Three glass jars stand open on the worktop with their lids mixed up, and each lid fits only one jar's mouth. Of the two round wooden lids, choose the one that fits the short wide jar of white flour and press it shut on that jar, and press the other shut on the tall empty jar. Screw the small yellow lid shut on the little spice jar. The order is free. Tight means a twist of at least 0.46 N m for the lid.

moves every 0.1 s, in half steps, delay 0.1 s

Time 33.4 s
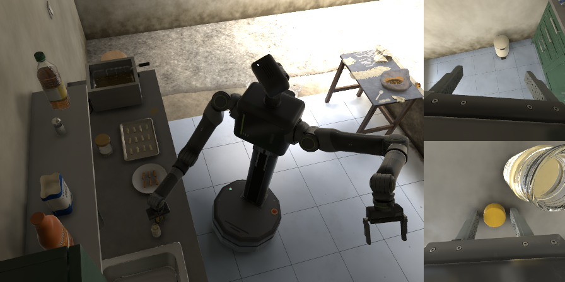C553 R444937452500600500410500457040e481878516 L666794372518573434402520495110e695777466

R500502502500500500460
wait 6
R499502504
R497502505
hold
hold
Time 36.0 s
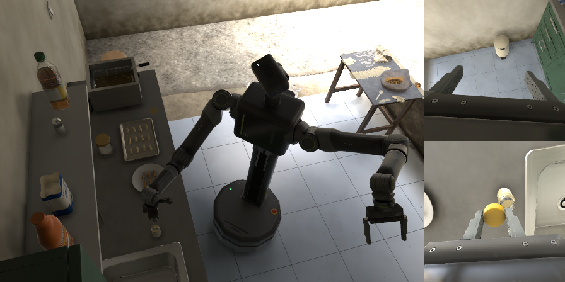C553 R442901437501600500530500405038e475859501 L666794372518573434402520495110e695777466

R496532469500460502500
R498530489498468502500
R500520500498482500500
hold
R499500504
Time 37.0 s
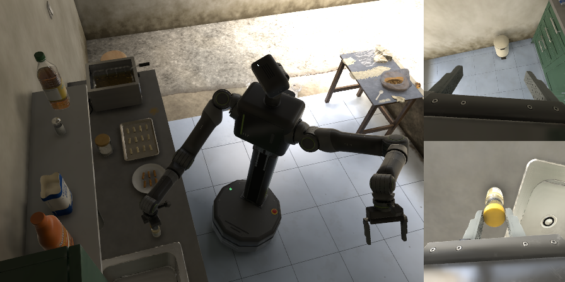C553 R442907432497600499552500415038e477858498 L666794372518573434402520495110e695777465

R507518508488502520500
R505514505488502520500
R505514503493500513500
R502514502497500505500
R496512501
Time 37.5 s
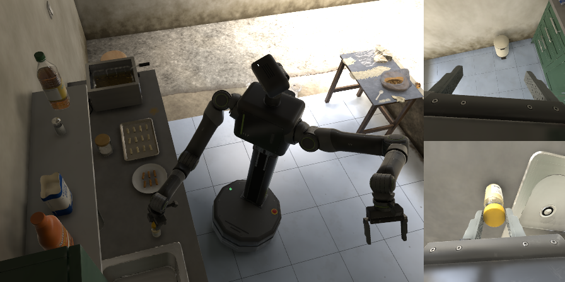C553 R443911433484598490551500414038e482869504 L666794372518573434402520495110e695777466

R494508501
R496504501
R500506502500500498500
R499508504503500495500
R499508504506500489500
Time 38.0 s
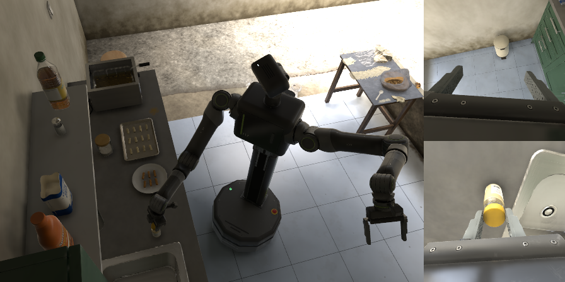C553 R442913433485599491551500414038e482868503 L666794372518573434402520495110e695777466

R500506502510500482500
R500504502510500480500
R499506504509500486500
R501510504506500491500
R499514504
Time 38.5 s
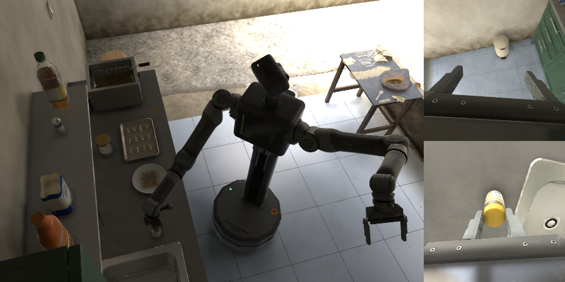C553 R442914432499600500551500414038e478857497 L666794372518573434402520495110e695777465

R501518504
R501520506
hold
hold
hold
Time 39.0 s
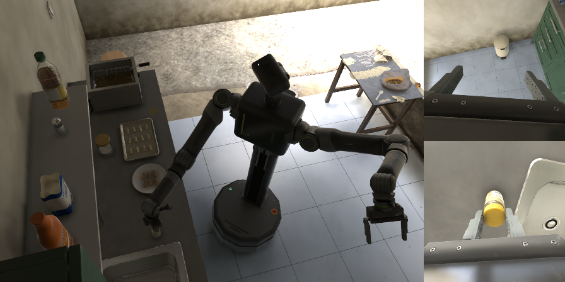C553 R442914432500600500551500414038e478855496 L666794373518573434402520495110e695777465

R501520504500524498500
R501520504500550498500
R503520507500572500500
R503520507500588500500
R501520504500594500500
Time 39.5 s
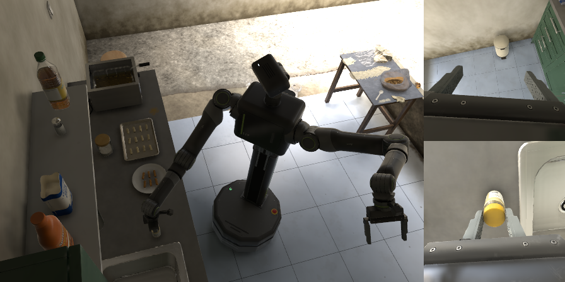C553 R442914432499600500503500400038e478855496 L666794373518573434402520495110e695777466

R501520504500594498500
R501520506498594500500
R501520506498594500500
R501518504500594500500
R501518504500596500500
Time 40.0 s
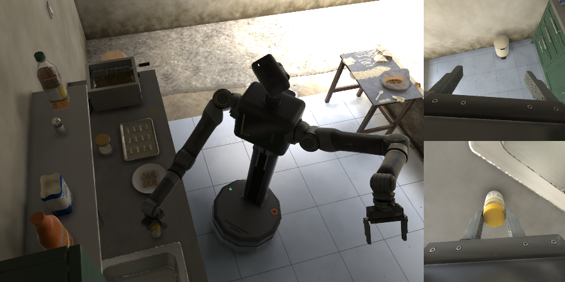C553 R442915432499600500424500435038e478855496 L666794373518573434402520495110e695777466

R501518504498596500500
R501518506498594500500
R501518504500594500500
R501518504500594500500
R501518506500594500500
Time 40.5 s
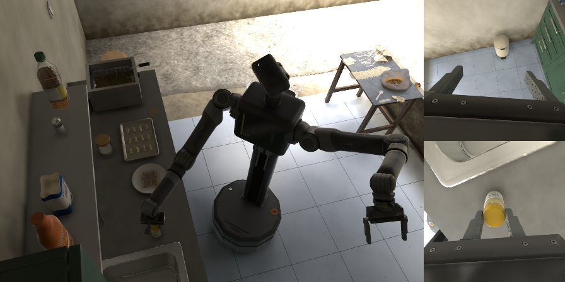C553 R442915432499600500402499519038e478855496 L666794373518573434402520495110e695777466

R501518506498596500500
R501518506500596500500
R501516504500592500500
R501516504500578500500
R501516506500560500500
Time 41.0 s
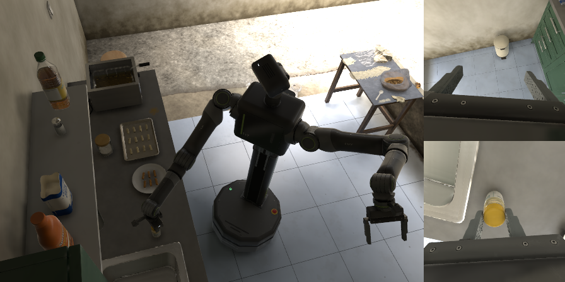C553 R442915432500600500449500586038e478855496 L666794372518573434402520495110e695777466

R501516506500534500500
R501516506500512500500
hold
hold
L497502503
L496508501500502500500
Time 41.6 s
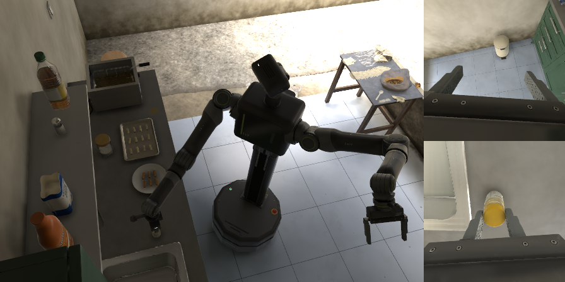C553 R442915432500600500463500593038e478855496 L666794372518573434402520495110e695777466

L494518499502506500500
L491530494504510501500
L488544491506512499500
L484556490508516500500
L478566489510520502500e505542478
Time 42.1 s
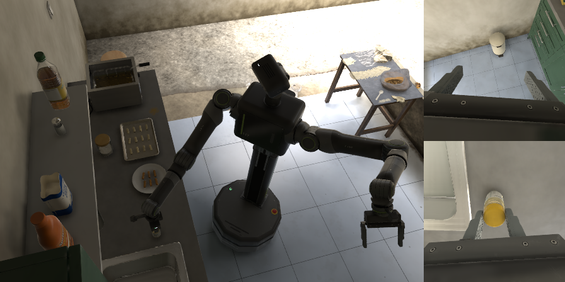C553 R442915432500600500463500593038e478855496 L663803370512576437402520506110e696786461

L472576486510524502500e505550477
L466586487510528502500
L455596488510532502500
L448602493509534504500
L440606495509538506500
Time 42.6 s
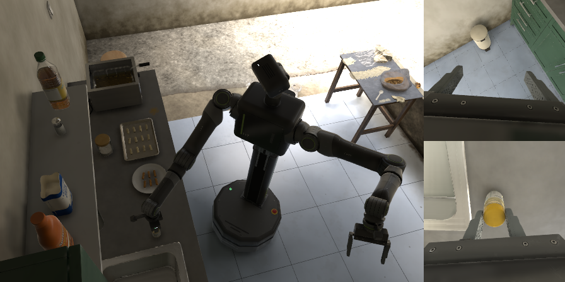C553 R442915432500600500463500593038e478856496 L653828365493582444407515534110e697804454

L431610500509540506500
L421612506507540508500
L412612512504542509500
L404608518504544511500
L397604525501544513500
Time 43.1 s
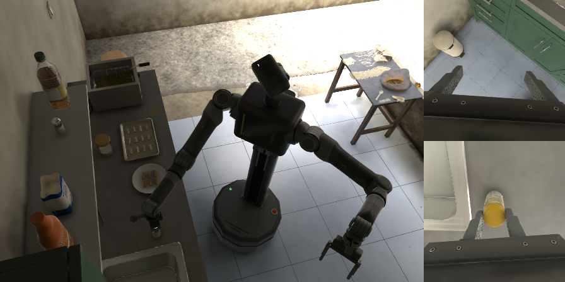C553 R442915432500600500463500593038e478856496 L631859367466584457428505569110e690835447

L389598532497542514500
L385590539495542515500
L382582544494540517500
L381572550494538519500
L380562554492536519500
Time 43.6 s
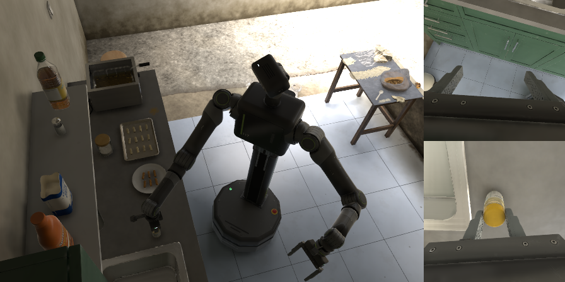C553 R442915432500600500463500593038e478856496 L599883377439575473460500592110e673865448

L382550557490534520500
L385540559488532520500
L391532559488528520500
L398522558490526520500
L404514555488522518500
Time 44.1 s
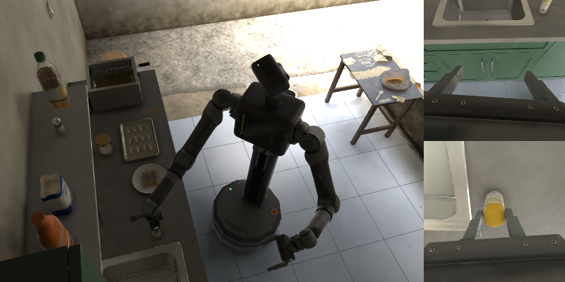C553 R442915432500600500463500593038e478856496 L568893393420559486488506599110e652886456

L413508551488518518500
L425502547490516516500
L434500543491514514500
L443498537491512512500
L455496531494508511500
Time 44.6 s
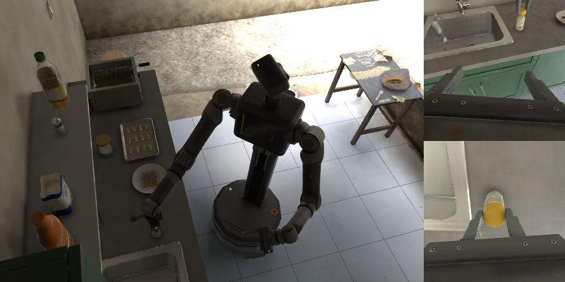C553 R442915432500600500463500593038e478856496 L547894405411545494501516599110e636894465

L466496524494506509500
L476498515497504505500
L486498509499502504500
hold
hold
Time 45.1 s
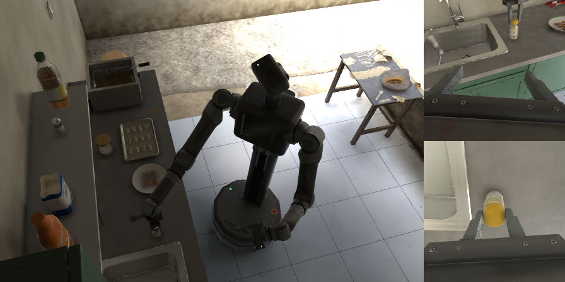C553 R442915432500600500463500593038e478856496 L542893409409540495503519598110e631896468

hold
hold
hold
L500504502
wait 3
R503498507 L485510505498502502500
R503478505500498500500 L465518511497506503496
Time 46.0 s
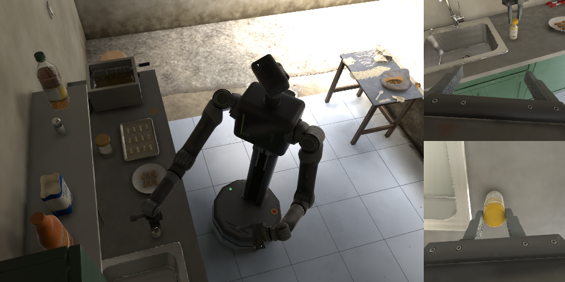C553 R442915433500600500463500593038e478857497 L541893409409540495503519598110e630897468

R508452500496494499500 L445526517494510507500
R520432500490490500500 L432534522492512510472
R539430498477486503500 L425538525489516512500
R555434493469482504500 L421536524488518516466
R574448489465480503500 L419536524488518518500
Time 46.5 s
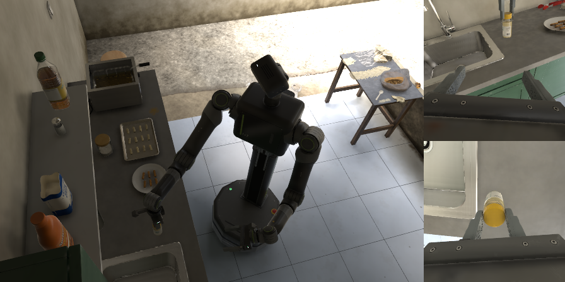C553 R448900432499599487454511588038e479867504 L523902414405531504513527595087e614897472

R589464486463482502500 L417538523488518518500
R599492488470486498500 L420536522488516516500
R600516491479488493500 L426530519489512512500
R590532492486492491500 L444522515492508509500
R577540496491496492500 L463514511
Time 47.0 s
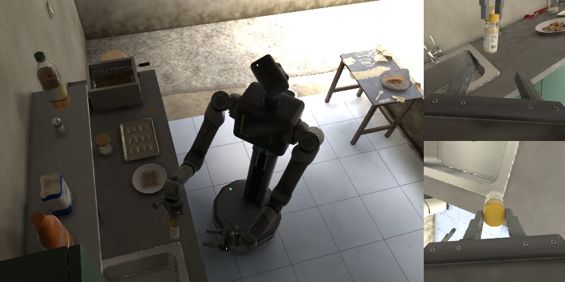C553 R473896428504592461443534575038e494882511 L501911419403518516522539589075e598892468

R556536498493498492500 L482508506
R537526500495500495500 L495502503500500500500
R518514502
R506506501
hold
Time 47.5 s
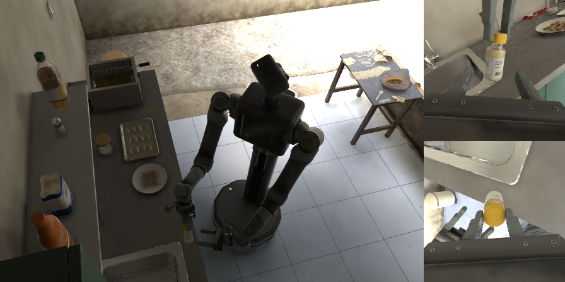C553 R483903428508590457444540573038e502886513 L497912420403517517522540589075e596891468

hold
hold
hold
R503498503
L503500503
hold
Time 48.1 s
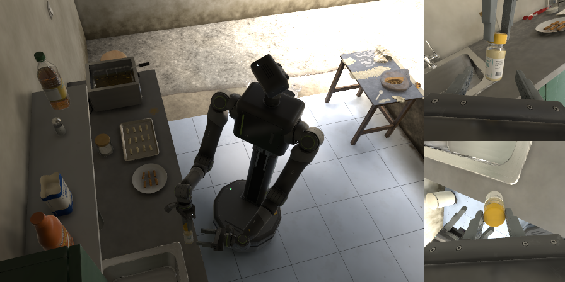C553 R483903428508590458444540573038e502886513 L497912420403517516522540589075e596891468

hold
hold
L484504507500500500495
L467506509500500500490
R502500502 L455508511
L451508510498500500488
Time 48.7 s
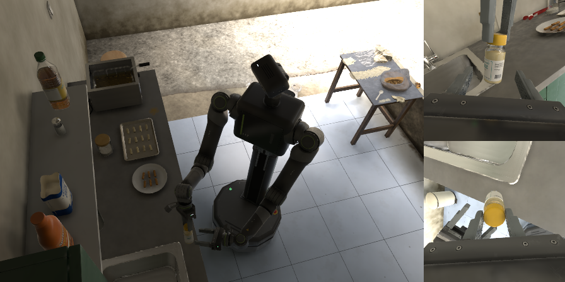C553 R484903428508590458444540573038e502886513 L493913421403517516522540589071e591888467

L455508511
L459508510500500500500
L466506507
L472504506500500500460
L485504505500500500460
